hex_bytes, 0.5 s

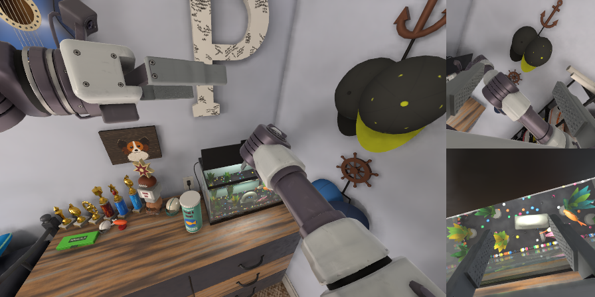R 151 503 685, -16 84 51, 95 0 30, 80. L -39 29 253, 84 7 54, 54 -30 -79, 104. Camera 828, 0 49 87, 100 0 0

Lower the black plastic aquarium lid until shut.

B4A809382811ABE7F649B8008047FB800800800000
